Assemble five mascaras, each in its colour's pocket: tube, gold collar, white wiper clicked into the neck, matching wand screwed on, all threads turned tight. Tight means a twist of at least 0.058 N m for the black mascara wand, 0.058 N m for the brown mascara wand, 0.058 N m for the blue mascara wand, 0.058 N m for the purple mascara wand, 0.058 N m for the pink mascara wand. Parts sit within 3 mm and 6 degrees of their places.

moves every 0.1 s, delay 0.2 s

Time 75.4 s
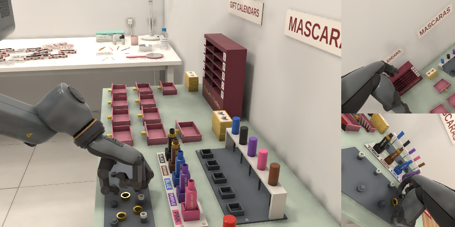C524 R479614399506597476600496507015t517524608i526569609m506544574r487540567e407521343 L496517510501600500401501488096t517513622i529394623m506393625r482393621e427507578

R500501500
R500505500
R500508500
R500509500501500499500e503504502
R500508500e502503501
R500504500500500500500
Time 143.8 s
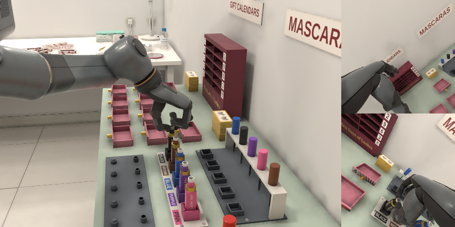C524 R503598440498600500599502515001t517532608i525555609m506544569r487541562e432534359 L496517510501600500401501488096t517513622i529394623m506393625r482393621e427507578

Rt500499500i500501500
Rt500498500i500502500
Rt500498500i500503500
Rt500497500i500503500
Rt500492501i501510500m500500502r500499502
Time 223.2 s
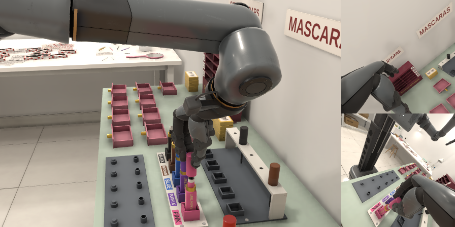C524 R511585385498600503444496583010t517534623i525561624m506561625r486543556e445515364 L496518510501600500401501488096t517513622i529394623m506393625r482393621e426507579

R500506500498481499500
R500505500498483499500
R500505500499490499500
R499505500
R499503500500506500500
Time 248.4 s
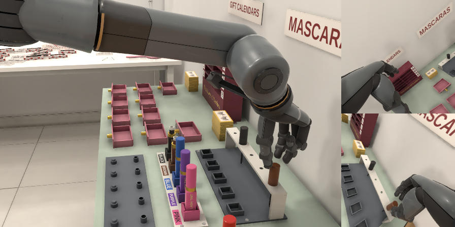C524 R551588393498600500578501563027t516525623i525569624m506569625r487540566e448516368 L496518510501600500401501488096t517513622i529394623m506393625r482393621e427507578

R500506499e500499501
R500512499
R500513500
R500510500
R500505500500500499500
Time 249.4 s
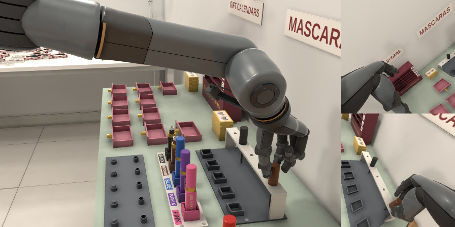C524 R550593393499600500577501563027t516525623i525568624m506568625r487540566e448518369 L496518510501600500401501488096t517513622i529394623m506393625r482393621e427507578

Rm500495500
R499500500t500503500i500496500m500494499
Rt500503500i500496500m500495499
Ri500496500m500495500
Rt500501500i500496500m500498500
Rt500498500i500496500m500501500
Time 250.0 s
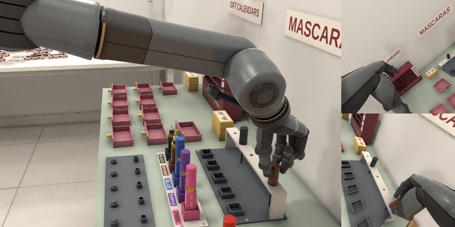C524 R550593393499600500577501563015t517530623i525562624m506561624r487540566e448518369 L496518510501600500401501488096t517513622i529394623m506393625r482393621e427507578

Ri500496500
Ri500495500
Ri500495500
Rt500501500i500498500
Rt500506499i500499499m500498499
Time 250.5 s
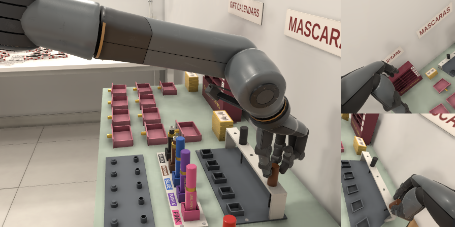C524 R550593393499600500577501563015t517528623i524557625m506561624r487540566e448518369 L496518510501600500401501488096t517513622i529394623m506393625r482393621e427507578

Rt501508499i500499499m500497499r500500497
Rt501507499
R501497501i500496499r500500497
R502493502500499500500t501506498i500495498m500497499r500500497
R501483502500494500500t501508498i500494498m500496499r500500497
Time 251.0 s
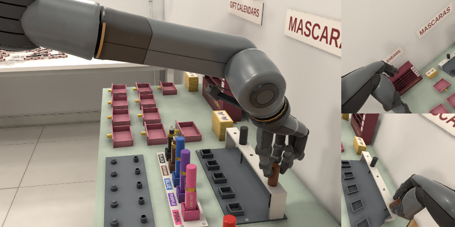C524 R550593393499600500577501563012t517530623i524557625m506560624r487540564e448518369 L496518510501600500401501488096t517513622i529394623m506393625r482393621e427507578

R500474501500489500500r500500497
R499466500500487500500m500496499r500500497
R497464502500486500500
R488469509500486500500t501509498r500501498
R476478517500486500500e488486483
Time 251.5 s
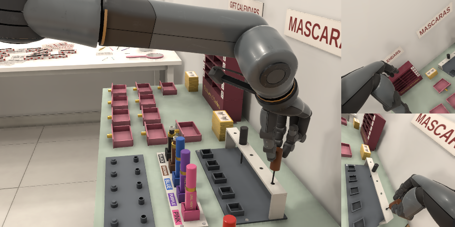C524 R551580393499600500566500575011t517530623i524556624m506559624r487540559e450514370 L496518510501600500401501488096t517513622i529394623m506393625r482393621e427507578

R465484524500486500500r500501499e482486477
R459488529501486500500t501510497i499494498m500495498r500501499e479488477
R456490531501486501500t501512497i499493498r500501499e480489480
R456492532501486501500r500501499e482489483
R456494532501487501500r500501499
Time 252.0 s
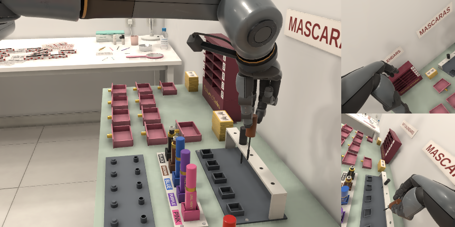C524 R535570405500600500544499590010t517531623i524556625m506559624r487541557e440507359 L496518510501600500401501488096t517513622i529394623m506393625r482393621e427507578

R457494532501487500500m500494497
R458495531501486500500
R461496528501486501500
R469499523501486501500
R478501517501487501500
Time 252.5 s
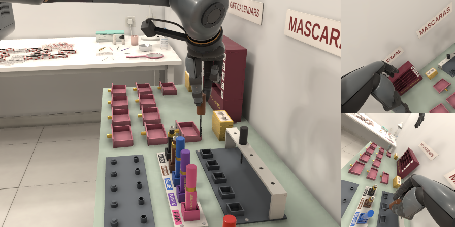C524 R512566422501600501520498598010t517531623i524556625m506559624r486543556e433503353 L496518510501600500401501488096t517513622i529394623m506393625r482393621e427507578

R489501509501492501500t501510497i500494498m500496498
Rt501508498i500495498m500497499
hold
R499500500500500500500
hold
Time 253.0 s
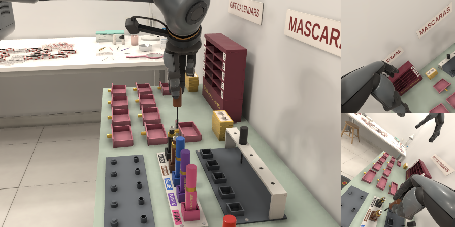C524 R505566428500600503505497600010t517531623i524556625m506559624r486543556e433504353 L496518510501600500401501488096t517513622i529394623m506393625r482393621e427507578

R500500500
R500501500
R499506500
R498510500499500499500
R498511501
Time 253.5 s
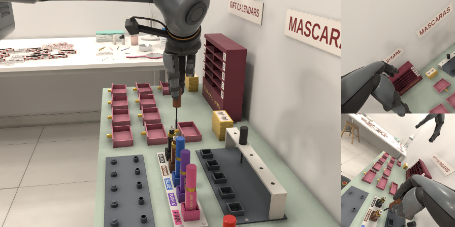C524 R504567428500600503505497600011t517531623i524556625m506559624r486543556e433504353 L496518510501600500401501488096t517513622i529394623m506393625r482393621e427507578

R499509501
R499508500
R500507500
R500508500
R500508499
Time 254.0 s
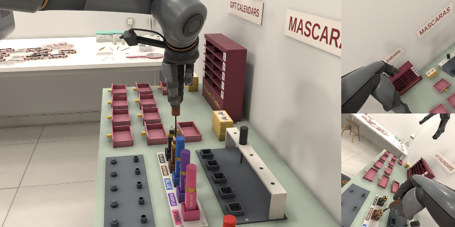C524 R504572428501600502505498600011t517531623i524556625m506559624r486543556e433506353 L496518510501600500401501488096t517513622i529394623m506393625r482393621e427507578

hold
R500501500
hold
hold
R499504500500492500500e506500504
R499508499500484500500e511505508
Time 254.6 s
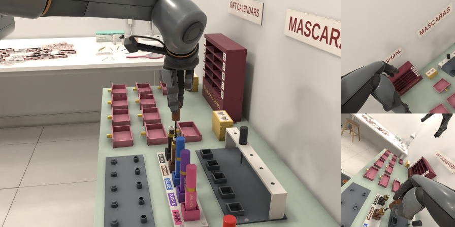C524 R504574428501600502505498600011t517531623i524556625m506559624r486543556e433507354 L496518510501600500401501488096t517513622i529394623m506393625r482393621e427507578

R500510500500482500500
R501510500500482500500
R500510499499481500500
R499510499499481500500
R500509499500481500500
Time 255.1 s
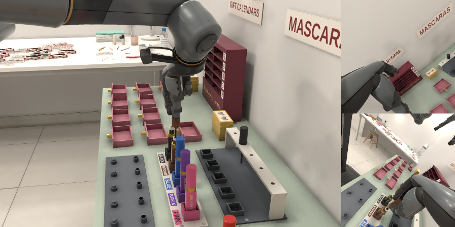C524 R504579428500600502473498596011t517531623i524556625m506559624r486543556e440511359 L496518510501600500401501488096t517513622i529394623m506393625r482393621e427508578

R500509500500481501500
R500510500499482500500
R500510500499482500500
R500509499499481500500
R500507500499481500500
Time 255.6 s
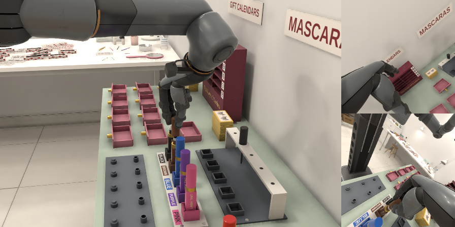C524 R503585427499600502441498581011t517531623i524556625m506559624r486543556e446517366 L496518510501600500401501488096t517513622i529394623m506393625r482393621e427508578

R500506500499482500500e511502516
R501505500499483500500e510500515
R500505500499489500500
R500505500500498500500
R500503499500507500500
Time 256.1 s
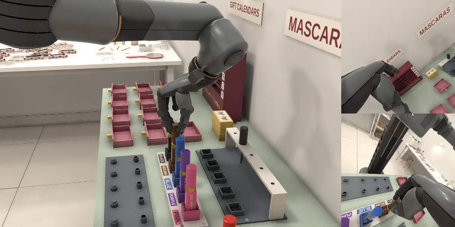C524 R504588427499600500419499559011t517531623i524556625m506559624r486543556e452519374 L496518510501600500401501488096t517513622i529394623m506393625r482393621e427507578

R499502500500515500500t502510497m500495497
R499502500500525500500t502511497
R500503501500534500500t502512497i500494498m500494498
R500502501500544500500e477491471
R500502501500551500500
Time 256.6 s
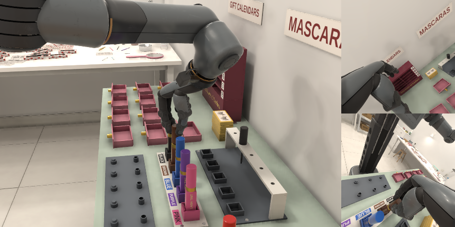C524 R504589427499600500443500582010t517531623i524556624m506559623r486543556e447518367 L496518510501600500401501488096t517513622i529394623m506393625r482393621e427507578

R499502501500553500500
R500503501501551500500
R501503501501545500500e480481483
R500502501501539500500
R500502501501536500500
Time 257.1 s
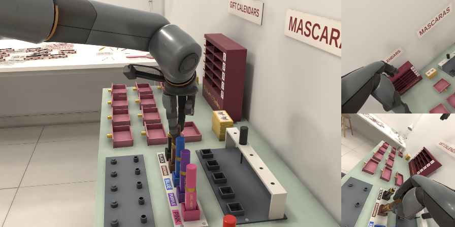C524 R504589428499600499530501595010t517531623i524556624m506559624r486543556e433509354 L496518510501600500401501488096t517513622i529394623m506393625r482393621e427507578

R500502502501534500500e487507492 Le500500499
R499502501501535500500
R499502501501535500500
R501502501501540500500
R502502501500547500500
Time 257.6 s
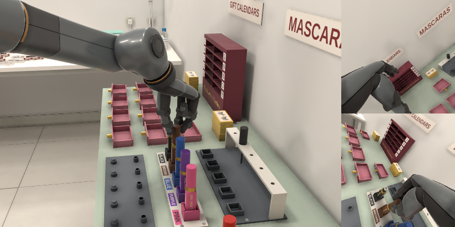C524 R505589428499600499582502558010t517531623i524556625m506559624r486543556e427512350 L496518510501600500401501488096t517513622i529394623m506393625r482393621e427508578

R502502501500553500500
R502502500500555499500
R502502499500555499500e522533527
R502502498500555500500
R501502499500551500500
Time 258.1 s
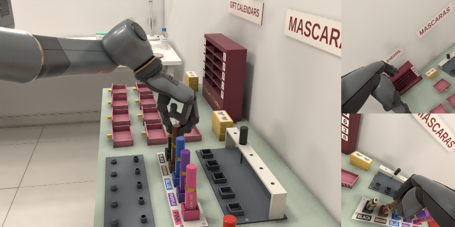C524 R506589428499600501595501468010t517531623i524556625m506559624r486543556e433529358 L496518510501600500401501488096t517513622i529394623m506393625r482393621e427508578

R500502500499543500500
R499502499499530500500e512514524
R499502499499515500500
hold
hold
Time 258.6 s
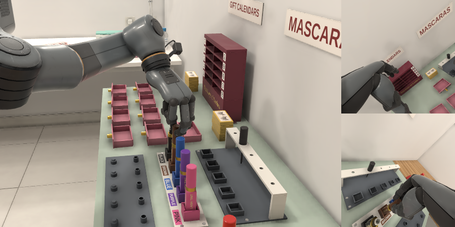C524 R506589428499600500556501417010t517531623i524556625m506559624r486543556e441539372 L496518510501600500401501488096t517513622i529394623m506393625r482393621e427508578

hold
hold
R498500501500503500500t501506499i500497499m500497499
R497498501500505500500t499500500i500499500m500499500
R498498501t500499500i500501500m500501500
R499499501500498500500t500499500i500502500m500502500
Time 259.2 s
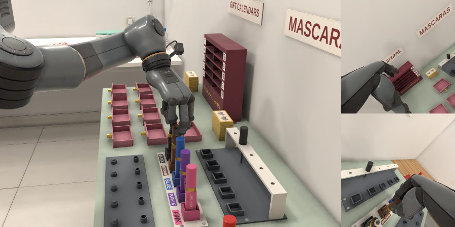C524 R505589428499600499553500415011t517530624i524556625m506559624r486543556e442540373 L496518510501600500401501488096t517513622i529394623m506393625r482393621e427508578

R499499500500489500500t500499500i500503500m500503500
R499499500500480500500t500498500i500503500m500503500
R500500500501467501500t500497500i500504500m500503500
R499500500501457501500t500498500i501507500m500503500r500499504e482474466
R499500499501453500500t500501500r500499505
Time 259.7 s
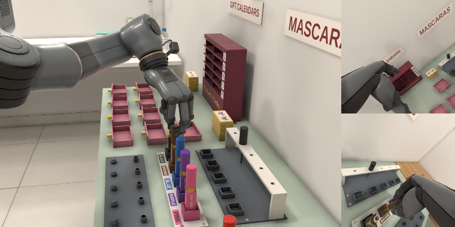C524 R505588428499600499569500428017t517527624i525559625m506562624r486543556e438536366 L496518510501600500401501488096t517513622i529394623m506393625r482393621e427508578

R498500499501452500500m500502500r500500506
R499499500501451500500i500501500r500499506
R499499500501452500500e483467480
R499500500501451500500r500499504
R500499499501452500500
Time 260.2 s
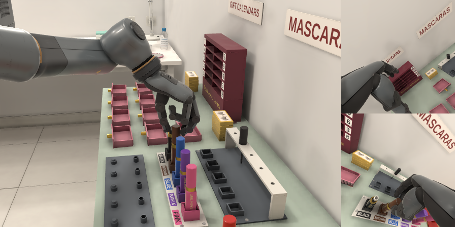C524 R505588428498600499600502508022t517528624i525566625m506566624r487541564e427520352 L496518510501600500401501488096t517513622i529394623m506393625r482393621e427508578

R500499499502457500500e502471498
R501499499502464500500
R501499499501467500500
R500500499500467500500
R500499500500466500500
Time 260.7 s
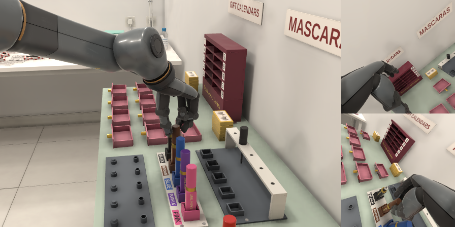C524 R504589427499600499564501577021t517528624i525566625m506566624r487541567e429507351 L496518510501600500401501488096t517513622i529394623m506393625r482393621e427508578

R500499500500464501500
R500500500500459501500
R500500500500453500500
R500500500500451500500
R500500500500453501500
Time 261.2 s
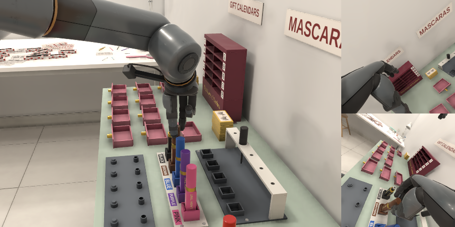C524 R504588427499600499500501600021t517528624i525566625m506566624r487541567e439513358 L496518510501600500401501488096t517513622i529394623m506393625r482393621e427508578

R500500500500458501500
R500500500500467501500
R500500500499482500500
hold
hold
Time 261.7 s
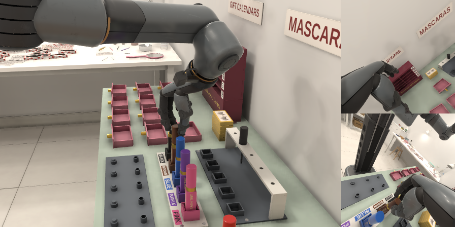C524 R505588427499600501433499574021t517528624i525566625m506566624r487541567e449519371 L496518510501600500401501488096t517513622i529394623m506393625r482393621e427508578

hold
Rt500505500i500496500m500496500
R500500500t500506500i500495500m500495500
Rt500506500i499495500m500495500
Rt500506500i499494500m500495500
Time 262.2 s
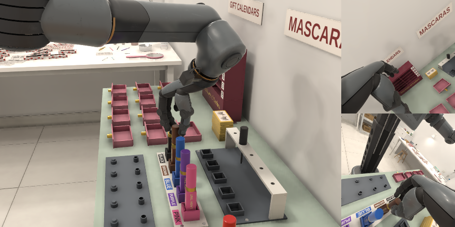C524 R504588427499600500431500573017t517530624i525564625m506564625r487541567e449519371 L496518510501600500401501488096t517513622i529394623m506393625r482393621e427508578

Rt500502499i500498499m500499499
Rt501507498i500497499m500498499r500500499
Rt502513496i500495498m500496498r500500497
Rt502515495i499493498m500494498
R500500500500503500500r500500497
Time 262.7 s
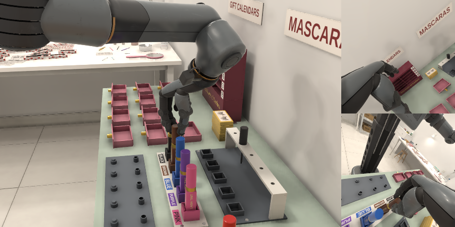C524 R504588427499600500432500573012t516532624i525561625m506561624r487541566e449519371 L496518510501600500401501488096t517513622i529394623m506393625r482393621e427508578

R499500500500513500500i499492498r500500497
R499500500500526500500i499491497m500494497r500500497e485493480
R499501499500540500500r500500497
R499501499500550500500
R499500500500552500500i499493498m500495498r500501497e470480470
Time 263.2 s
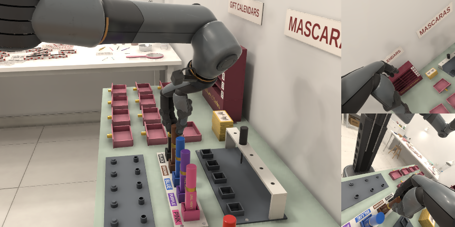C524 R505588427499600499454500589010t517534623i525561625m506560624r487541561e444516363 L496518510501600500401501488096t517513622i529394623m506393625r482393621e427508578

R499501500500550500500
R500500501500543499500
R500500501501538499500r500501498
R499500501501534499500
R499500501500534500500
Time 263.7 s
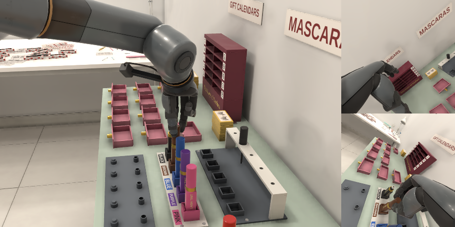C524 R505589427498600499540502592010t516534623i525561625m506560624r487542558e431507352 L496518510501600500401501488096t517513622i529394623m506393625r482393621e427508578

R499500502500534500500e488515494
R499500501500535500500
R500501501500541499500
R501501501500549499500
R502500501500553499500e513531514
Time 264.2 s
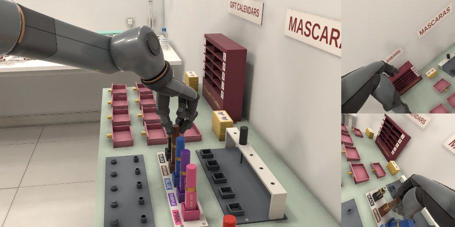C524 R504589427498600499588502548010t516534623i525561625m506560624r486542556e426515350 L496518510501600500401501488096t517513622i529394623m506393625r482393621e427508578

R502500501499554500500
R501500501499554500500
R501501501499554500500
R501500500499547500500e524527536
R500500500499539501500
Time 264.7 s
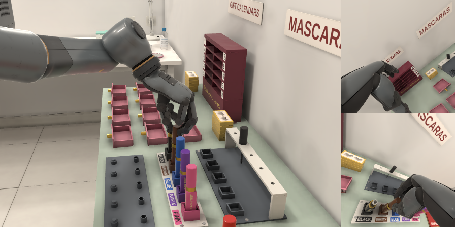C524 R505589428499600501589501454010t516534623i525561625m506560624r486542556e436533362 L496518510501600500401501488096t517513622i529394623m506393625r482393621e427508578

R499500500499524501500
R499500501499509501500
hold
hold
R500500500500503500500t501511497m500496499
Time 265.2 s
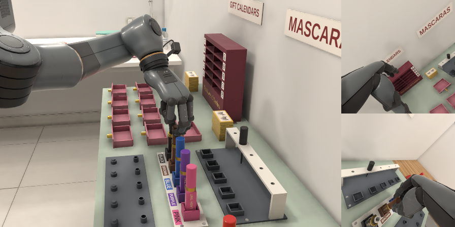C524 R505589428499600500557501418010t516534623i525561625m506560624r486542556e441539371 L496518510501600500401501488096t517513622i529394623m506393625r482393621e427508578

R500499500500505500500t500505499i500497499m500498499
Rt500499500i500501500m500500499
R500499500499498500500m500501500
R500500500500489500500t501499500i500502500m500502500
R499500500500480500500t500498500i500502500m500502500
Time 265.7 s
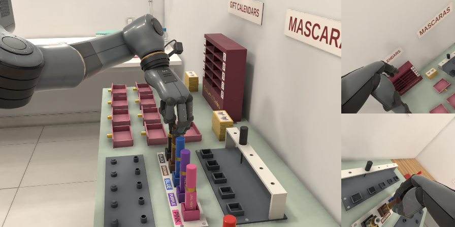C524 R505588428499600500554501416013t516532624i525562625m506561624r486542556e442539372 L496518510501600500401501488096t517513622i529394623m506393625r482393621e427508578

R499500500500467500500t500497500i500504500m500504500e488479474
R499499500501457500500
R499499499501453501500m500502500r500499504
R499500499500451501500r500499505
R499500500501451500500r500500506e479467475
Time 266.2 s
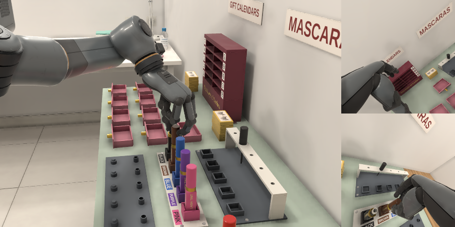C524 R505588428499600500590501457020t516529624i525566625m506565624r486542557e434528358 L496518510501600500401501488096t517513622i529394623m506393625r482393621e427508578

R499500500501451500500i500499500r500499506
R499499500501452500500
R500499500502454500500r500499503
R500499499502458500500e503472499
R501499498501464500500r500500501
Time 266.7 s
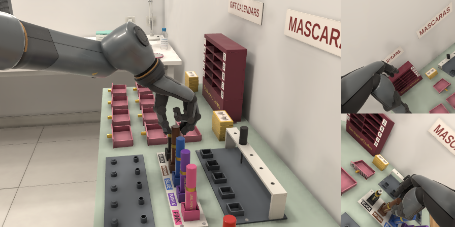C524 R504589427498600499590502544020t516529624i525566625m506565624r487541565e426513350 L496518510501600500401501488096t517513622i529394623m506393625r482393621e427508578

R501499499501467500500
R501499499500468500500
R501499500500467500500
R500500501500465501500
R499500500500460501500
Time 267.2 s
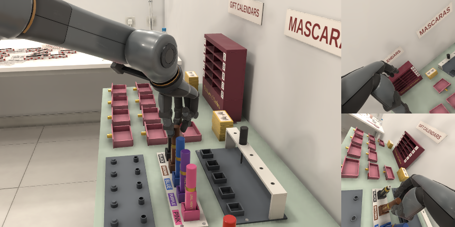C524 R505589427499600499543501590020t516529624i525566625m506565624r487541566e432506353 L496518510501600500401501488096t517513622i529394623m506393625r482393621e427508578

R500499500500454500500
R500499500500451500500
R500500500500452501500
R500500500500457501500
R500500500500464501500
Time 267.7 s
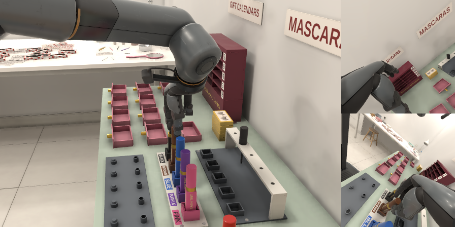C524 R504588427500600500465500594020t516529624i525566625m506565624r487541566e444516364 L496518510501600500401501488096t517513622i529394623m506393625r482393621e427508578

R500500500499479500500
R500500499499492500500
hold
hold
Rt501503500i500496500m500498501
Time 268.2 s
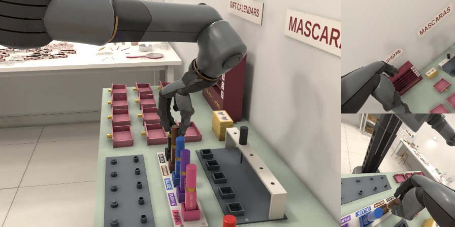C524 R504588427499600500429499570020t516529624i525566625m506565624r487541566e450518371 L496518510501600500401501488096t517513622i529394623m506393625r482393621e427508578

Rt501505500i499494500m500496501
Rt500505500i499493499m500495500
Rt500505500i499493500m500494500
Rt500499500i500499500m500494500
Rt501504499i500497499m500499499
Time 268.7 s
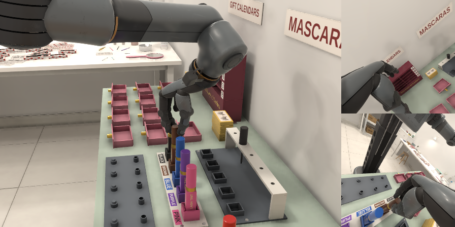C524 R504588427499600500429499570013t517532624i525561625m506561625r487541566e450518371 L496518510501600500401501488096t517513622i529394623m506393625r482393621e427508578

Rt501510497i500496498m500498498r500500499
Rt501513496i500495498m500498498r500500497
R500500500500502500500
R500501500500512500500t501511497i499494498m500495498r500500497
R499501500499524500500i499493498r500500497e487494482
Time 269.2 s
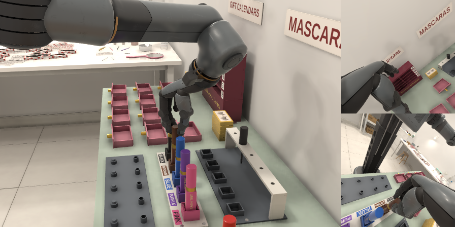C524 R504588427499600500429499570011t517533623i525560625m506560625r487541564e450518371 L496518510501600500401501488096t517513622i529394623m506393625r482393621e427508578

R499501500499538500500
R499501500500548500500t502512497i499492498m500494498r500500497
R499501500500553499500t502514496m500494497e468482467
R499502500500552499500r500501497
R500502500501545500500i499492497
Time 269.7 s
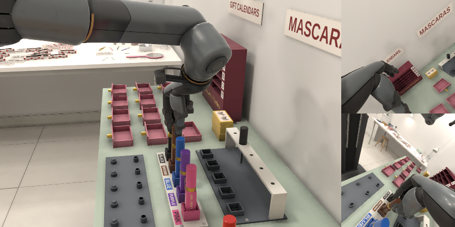C524 R504589427498600499484501599010t516533624i525559625m506560625r487541560e438513358 L496518510501600500401501488096t517513622i529394623m506393625r482393621e427508578

R500501501501539500500r500501498
R500501501500535500500
R499501501500533500500
R499501501500533499500r500501499
R500501501500533499500
